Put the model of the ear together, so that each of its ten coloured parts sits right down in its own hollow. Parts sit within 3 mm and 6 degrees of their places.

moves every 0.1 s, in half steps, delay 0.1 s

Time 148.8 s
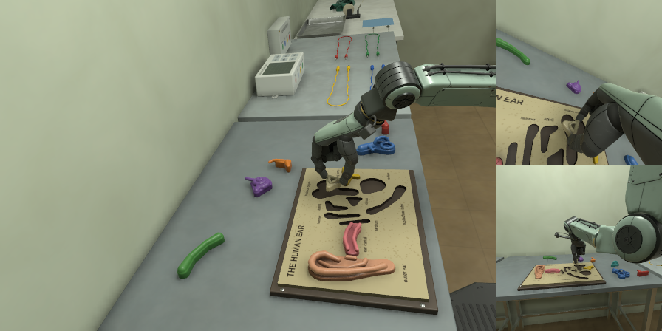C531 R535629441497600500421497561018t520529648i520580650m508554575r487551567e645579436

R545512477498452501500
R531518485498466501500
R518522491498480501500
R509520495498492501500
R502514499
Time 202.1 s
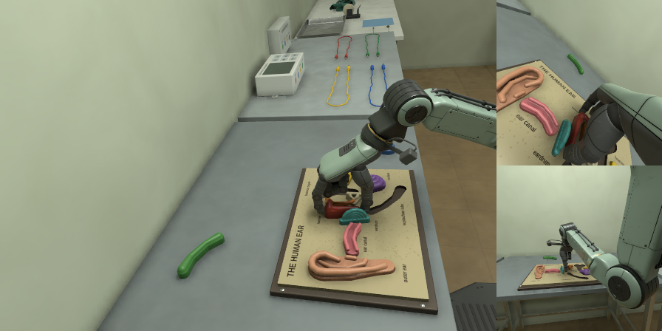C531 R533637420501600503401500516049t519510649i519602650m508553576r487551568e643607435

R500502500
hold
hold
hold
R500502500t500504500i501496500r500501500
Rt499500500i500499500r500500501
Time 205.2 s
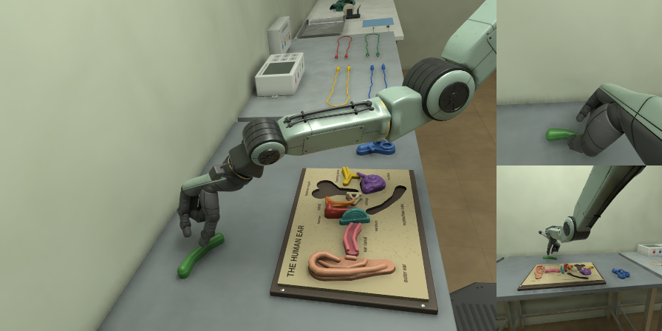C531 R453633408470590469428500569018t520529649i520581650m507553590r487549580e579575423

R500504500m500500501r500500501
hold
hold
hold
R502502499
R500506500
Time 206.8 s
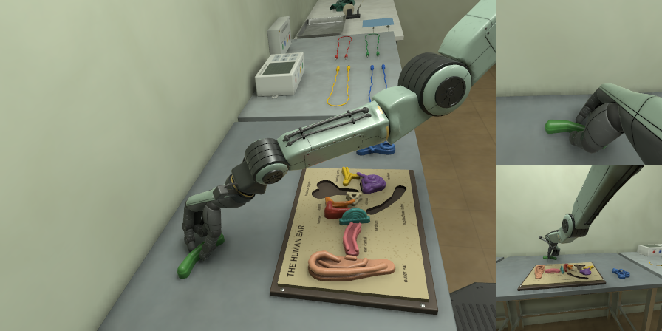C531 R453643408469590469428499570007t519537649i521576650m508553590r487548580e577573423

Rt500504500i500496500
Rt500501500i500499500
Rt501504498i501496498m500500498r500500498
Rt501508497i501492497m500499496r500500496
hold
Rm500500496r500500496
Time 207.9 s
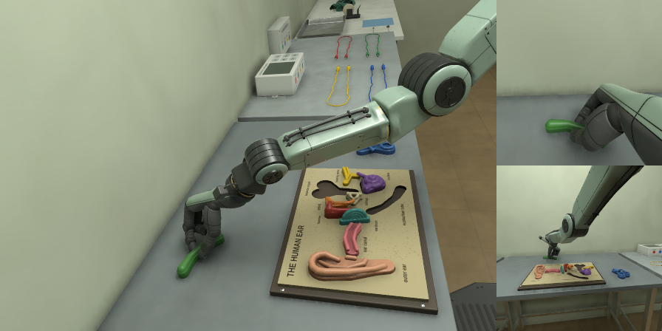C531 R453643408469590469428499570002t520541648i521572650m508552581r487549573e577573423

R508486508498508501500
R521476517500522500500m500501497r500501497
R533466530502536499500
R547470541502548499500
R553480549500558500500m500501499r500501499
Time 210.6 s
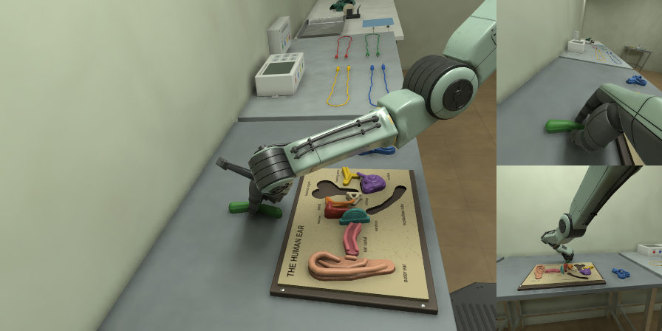C531 R485643441462590521545498589005t519539648i521574650m508554576r487551568e578573419

R501480502500498500500
R501466502499492498500t500495500i499504500m500500502r500499502
R501452502499484496500t500494500i499505500m500501505r500498506
R501456502499470496500i499505500m500500506r500499506
R501466504499460496500t500497500m500498509r500499507
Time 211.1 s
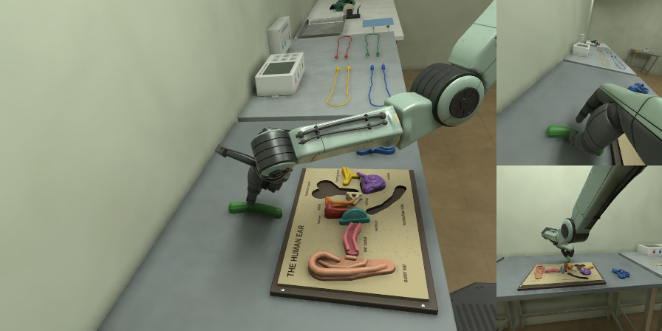C531 R485634441461591517536498593013t519534648i520578650m508555579r487550572e582578420

R502476506500452494500r500499506
R499486504500442492500r500499505
R497496505500438492500m499500503
R497498505502438493500
R497500505504436493500
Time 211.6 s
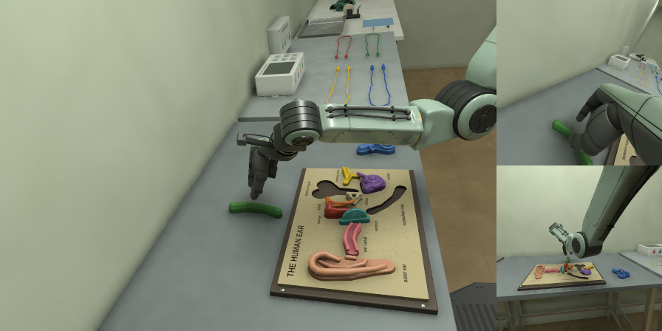C531 R485630441465594497485498599015t519532648i520581650m508552588r487548579e596590427

R497500505504436493500m500500501
R497500503504436493500
R496500501504436493500
R496500501505438495500
R496500501505438496500
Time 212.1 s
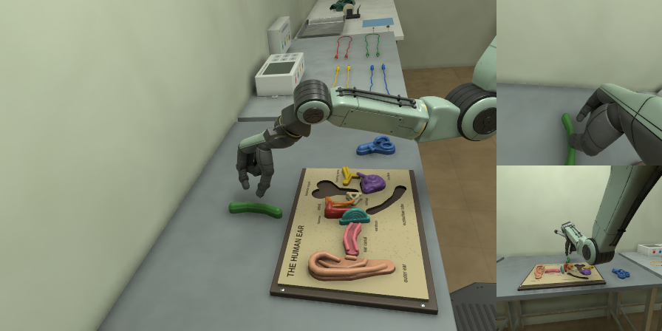C531 R485630441479596484430497572015t519532648i520581650m508552589r487548579e604596435

R496500501507440496500
R496500501507440496500
R496500501508440498500
R498500501508440498500
R498500501508438498500
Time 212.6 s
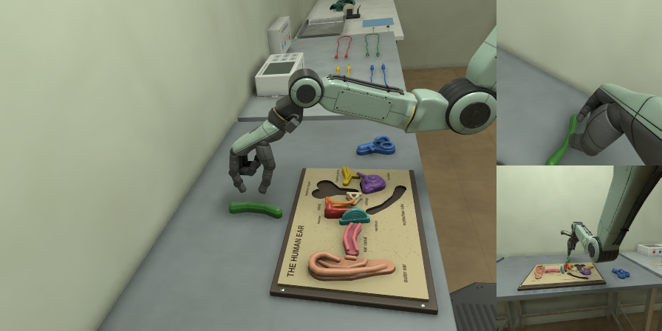C531 R485630442493598483402496521015t519532648i520581650m508552589r487548579e603595441

R498500499508438500500
R498500499508438500500
R500500500507436502500
R500500500507436502500
R500500500507436504500
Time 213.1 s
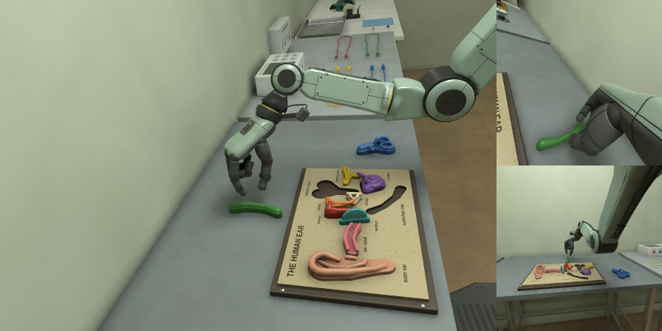C531 R485630442500599489408496462015t519532648i520581650m508552589r487548579e595589448

R498500499507436504500
R500500500505440505500
R500500500504444505500
R500506500504454505500
R500510500503466503500
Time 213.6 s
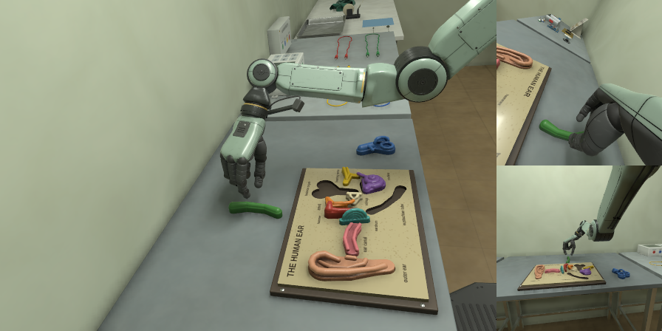C531 R484630442499600495443496418015t519532648i520581650m508552589r487548579e582578453

R502518499501482502500
R500522500501492502500
R500516500
R500508500
hold
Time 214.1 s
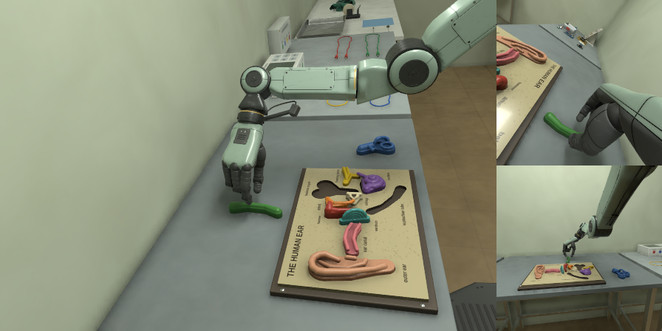C531 R484635442498600496455496411015t519532648i520581650m508552589r487548579e578574454

hold
hold
R500502500
R500506500
R500516500
R500526500
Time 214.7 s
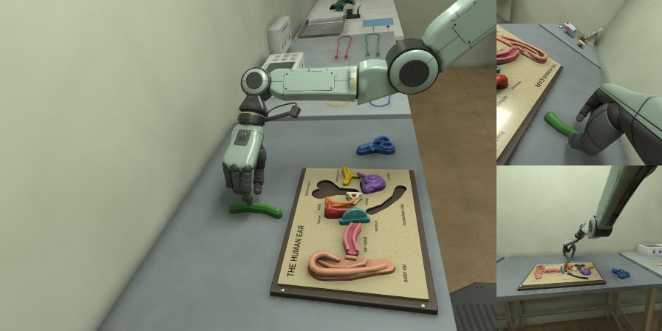C531 R484635442498600496455496411015t519532648i520581650m508552589r487548579e578574454

R500530500
R500526500t500501500i500499500
R500518500t500504500i500496500
R500508500
R500502500500498500500t500504500i500495500
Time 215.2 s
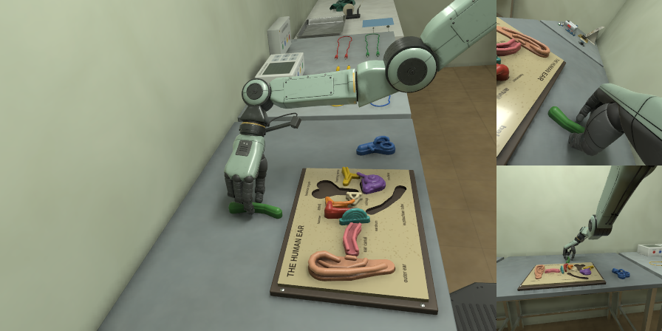C531 R484642442498600496455496411013t519533648i520580650m508552589r487548579e577573455

Rt500504500i500495500
R500500500500500500500i500495500
Rt500503500i501495500
Rt500504500i501495500
Rt500501500i500498500
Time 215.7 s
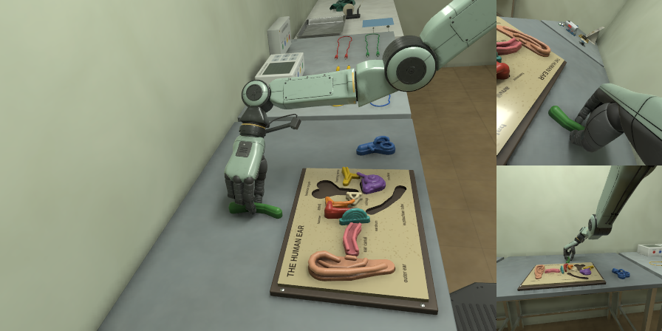C531 R484643442498600496455496411005t519539648i521573650m508552589r487548579e577572455

Rt501505498i501495498m500500498r500500499
Rt501508497i501491496m500500496r500500496
Ri501492497
Rt501509498i501492498m500500496r500500496
Rm500500496r500500497
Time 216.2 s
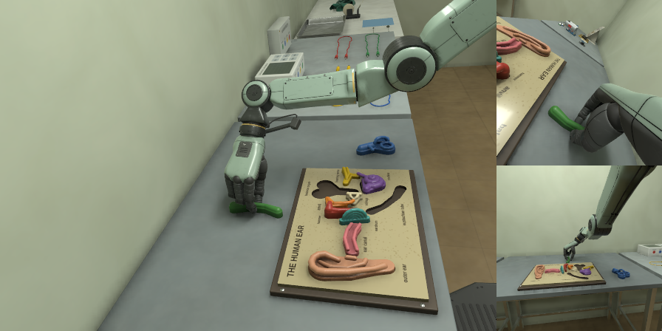C531 R484643442498600496455496411003t520539648i521571650m508552586r487549576e577572455

Rm500500496r500500497
Rm500500496r500501497
R500498500
R500492500m500500496r500501497
R502484501500502500500
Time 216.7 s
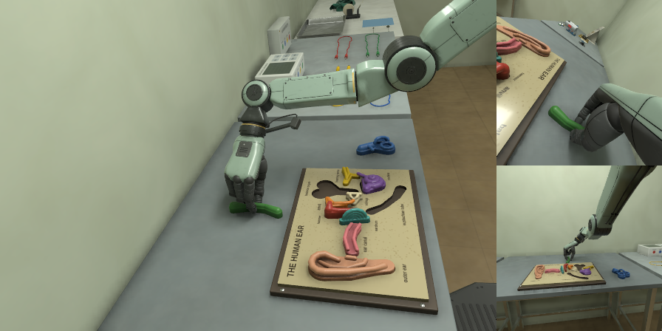C531 R484643442498600496455496411003t520540648i521571650m508553580r487549571e577572455

R508468500500508500500m500501497r500501497
R518456497500512500500
R522454496500516500500
R527460494500522500500m500501499r500501499
R534464495500526500500
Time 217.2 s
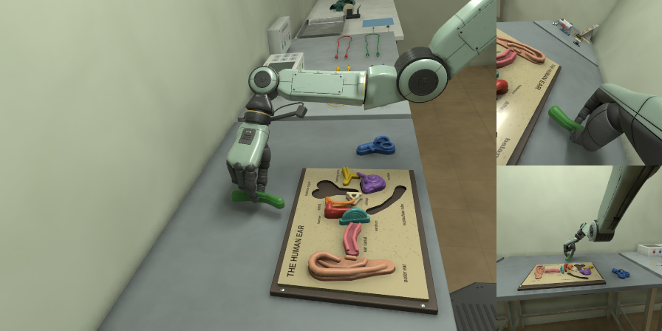C531 R487635441498600497449496414003t520540648i521571650m508554576r487551568e584580453

R536468494498526501500
R538470494498528499500
R545476491499534498500
R554480491500540500500
R559484489500544500500
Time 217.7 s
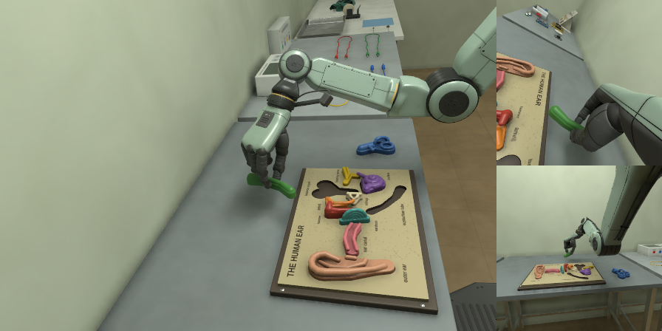C531 R498625440497600497426495433004t520540648i521571650m508554576r487551567e600592449

R568492489500550500500
R573498488500556500500
R577500487500560500500
R579500486500560500500
R581502485500562500500
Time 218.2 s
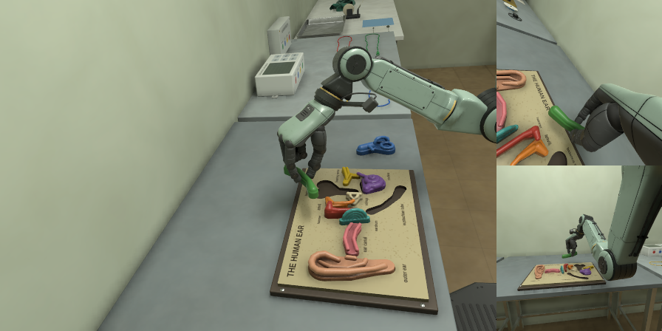C531 R517622437494600499403494478004t520540648i521571650m508554576r487551567e625604440

R579502486502562499500
R579502486502562499500
R579502486502562499500
R580502488502562499500
R579508486501560498500
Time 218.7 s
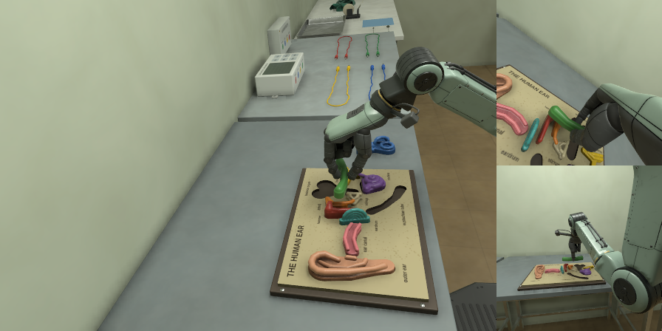C531 R537623434493600502405493531004t520540648i521571650m508554576r487551567e648608437

R575520487499558498500
R569532487501556498500
R557540488501546498500
R542544492501532496500
R524540495501518496500
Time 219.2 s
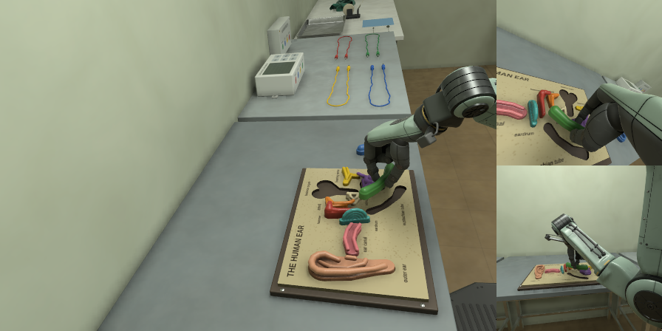C531 R558627430494600506436492576004t520540648i521571650m508554576r487551567e656608439

R510530497499508498500
R504518499
R502508499499500498500
hold
hold
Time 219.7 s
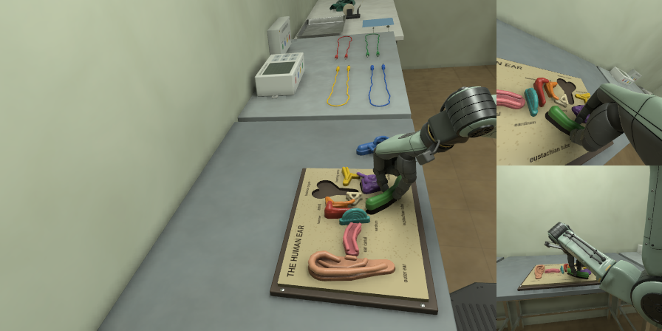C531 R563635430496600506446493584004t520540648i521571650m508554576r487551567e658607440

hold
R499500498
R501502498498498499500
R501504498496496499500
R500506500
R500506500498498501500
R500508500
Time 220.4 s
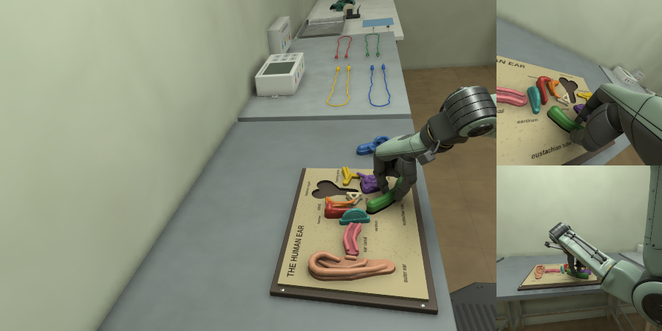C531 R563636429497600504444495583004t520540648i521571650m508554576r487551567e658607440

R500506500
R500504500
R500504500
hold
hold
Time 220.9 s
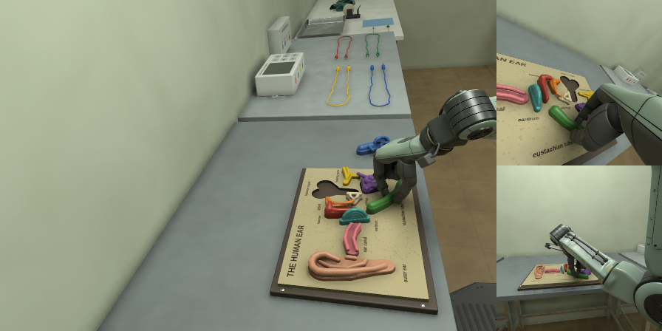C531 R563638429497600504444495583003t520540648i521571650m508554576r487551567e659607441

hold
Rt500504499i501496499
R500502500t501500500i500499500
Rt500499500i500501500
hold
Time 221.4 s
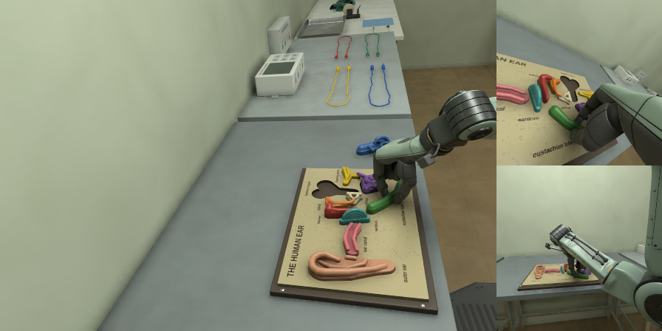C531 R563638429497600504444495583004t520540648i521572650m508554576r487551567e659607441

Rt500498500i500500499
Ri500501499
Rt500495500i499504500
Rt500494500i499503500
Rt500494500
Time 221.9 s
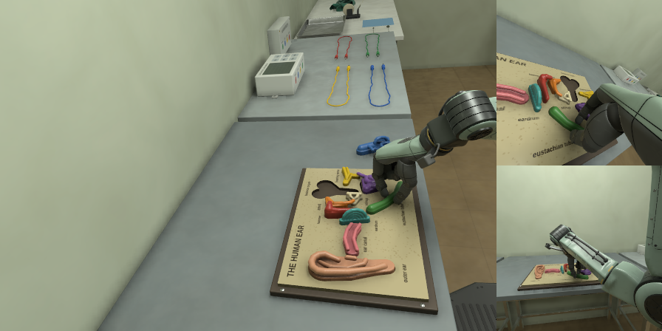C531 R563638429497600504444495583006t520539648i521575650m508554576r487551567e659607441

Rt500495501
Rt500496501
hold
R500496500
R500488500
R501472502t500501500i500501500m500500502r500499503
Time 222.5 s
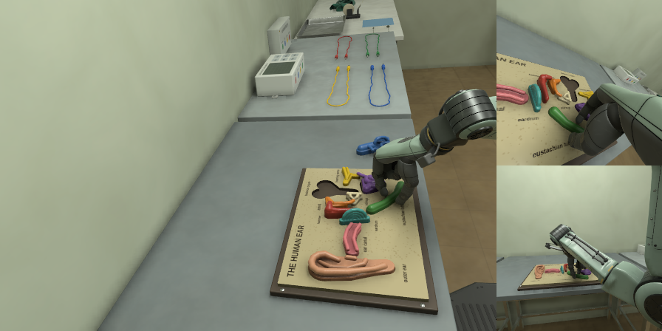C531 R563637429497600504444495583013t520532648i521576650m508554576r487551567e659607441

R502454506500502500500t500503500m500496505r500497507
R505450519500506500500t500498500i499506500m500499505r500497508
R511458539500508500500t500494500i499508500m500499509r500499507
R514472558500512500500t500490500i499510500r500500505
R517488576499514498500t500489500i499511500m500500506r500500504
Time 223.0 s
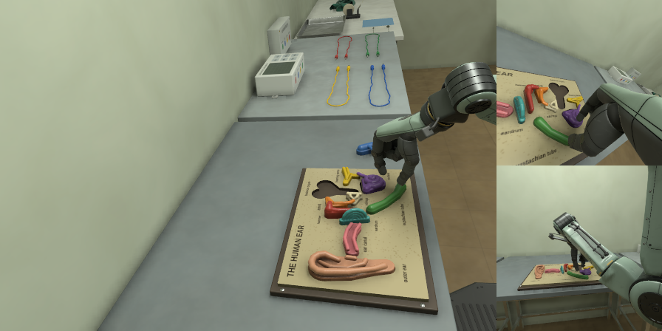C531 R565626435496600503448495585019t520529649i520583650m508552584r487548577e658608440

R519498584499516498500t500489500i500511500
R522500585500518500500t500489500i500511500m500500503
R522500585502518499500t500489500i500510500m500500502
R520500586502518499500t500489500i500510500
R520500586502518499500t500489500i500510500
